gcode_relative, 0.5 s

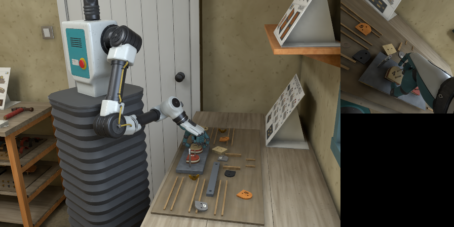R 227 -350 850, 0 0 -100, 50 -87 0, 38, tips 15 11 113, 15 84 115, 6 44 68, -10 40 61, -22 40 54. Base. Camera -837 -1233 1486, 68 66 -32, 69 -73 -4

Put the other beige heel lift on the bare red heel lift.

G91 G1 X-0.3 Y0.5 Z12.3 A0.0 B0.0 C0.0 S38.1
M100 (thumb) 0.2 -0.3 1.1
M100 (middle) 0.0 -0.1 3.6
M100 (ring) 0.3 -0.3 2.8
M100 (little) 0.0 -0.3 2.8
